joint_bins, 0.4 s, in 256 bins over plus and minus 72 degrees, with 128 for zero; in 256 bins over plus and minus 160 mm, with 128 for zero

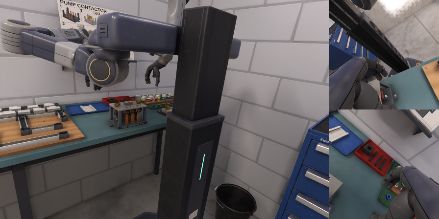R joints 63 96 -62 134 79 -92 67, 368 -175 202, 0 0 -100, 100 6 0, 60, tips 15 9 124, 24 84 126, 6 84 125, -10 40 66, -21 39 59. L joints 39 103 -85 86 137 -112 -111, 367 164 202, 0 0 -100, 98 20 0, 60, tips 15 -9 124, 24 -84 126, 6 -84 125, -10 -40 66, -22 -39 60. Torso joints 537. Base. Camera -472 450 390, 71 -63 -31, -63 -77 9

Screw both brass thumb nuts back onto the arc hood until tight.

done
